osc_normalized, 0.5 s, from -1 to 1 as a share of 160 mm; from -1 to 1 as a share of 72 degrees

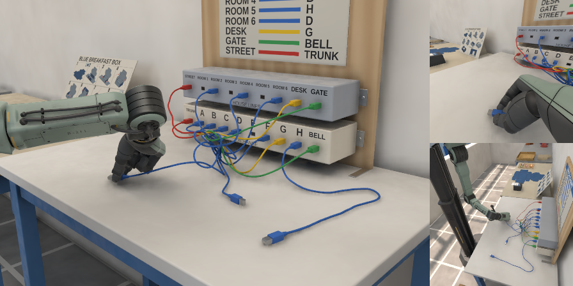R 385 -110 23, -2 56 -83, 100 2 -2, 0, tips 20 41 149, 22 70 150, 8 52 79, -13 50 71. Base. Camera -422 -690 366, 88 38 -27, 39 -92 -2

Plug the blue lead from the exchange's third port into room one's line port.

[0.126, -0.040, 0.406, -0.024, 0.066, -0.135, 1.00, 0.003, -0.021, 0.005, -0.007, 0.017, 0.006, 0.000, 0.013, -0.019, 0.000, 0.009, -0.022, 0.000, 0.000, 0.000]
